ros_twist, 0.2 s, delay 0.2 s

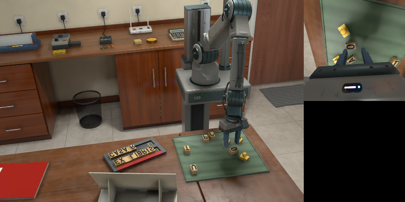R 513 6 64, 0 0 -100, 27 -96 0, 44. Base. Camera 1616 -417 928, -87 7 -49, 11 99 -5

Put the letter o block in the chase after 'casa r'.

twist: {linear: {x: 0.004, y: 0.001, z: -0.001}, angular: {x: 0.00, y: 0.00, z: 0.00}}
gripper: {position: 0.044}
cmd_vel: {linear: {x: 0.000, y: 0.000}, angular: {z: 0.00}}
